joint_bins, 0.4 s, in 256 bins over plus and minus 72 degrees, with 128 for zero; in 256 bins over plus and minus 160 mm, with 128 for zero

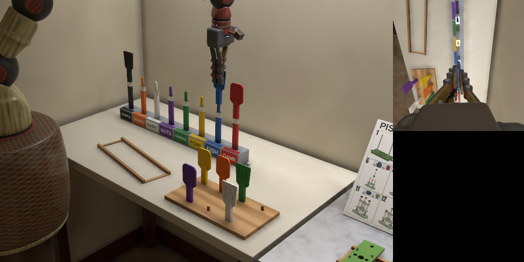R joints 27 34 15 66 0 66 -117, 668 -327 294, -1 1 -100, 100 0 -1, 3. Torso joints 281. Base. Camera -670 -1440 889, 67 61 -42, 67 -74 0

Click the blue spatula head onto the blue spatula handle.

128 130 130 129 128 124 128 0 128 128 128 128
